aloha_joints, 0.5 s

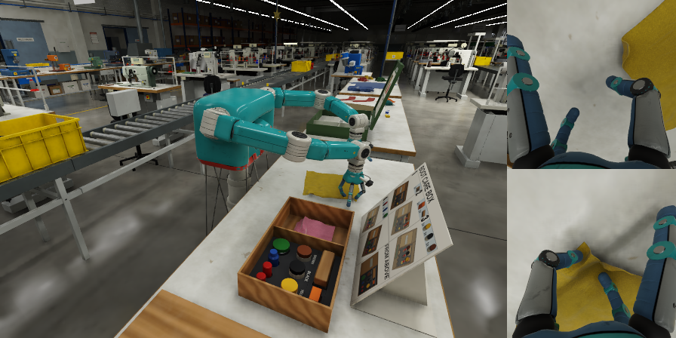R joints 81 10 -76 43 83 -80 -132, 559 -32 14, 0 0 -100, -100 1 0, 33, tips 0 -24 123, 93 0 111, 0 23 123, -93 0 111. L joints 78 50 -79 81 -91 79 -29, 535 248 61, 0 1 -100, 25 -97 -1, 55, tips 0 34 123, 95 0 110, 0 -34 123, -96 0 108. Torso joints 434. Base. Camera 555 -1097 616, -35 83 -43, 92 39 -1
[1.359, 0.869, -1.380, 1.415, -1.583, 1.384, -0.503, 0.44, 0.000, 0.034, 0.123, 0.095, 0.000, 0.110, 0.000, -0.034, 0.123, -0.096, 0.000, 0.108, 1.419, 0.172, -1.323, 0.745, 1.457, -1.394, -2.299, 0.26, 0.000, -0.024, 0.123, 0.093, 0.000, 0.111, 0.000, 0.023, 0.123, -0.093, 0.000, 0.111, 0.434, 0.000, 0.000, 0.000]

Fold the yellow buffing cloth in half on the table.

[1.384, 0.905, -1.385, 1.537, -1.571, 1.394, -0.069, 0.44, 0.000, 0.035, 0.123, 0.097, 0.000, 0.108, 0.000, -0.035, 0.123, -0.096, 0.000, 0.108, 1.422, 0.143, -1.319, 0.675, 1.459, -1.388, -2.340, 0.28, 0.000, -0.024, 0.123, 0.097, 0.000, 0.108, 0.000, 0.025, 0.122, -0.096, 0.000, 0.109, 0.436, 0.000, 0.000, 0.000]
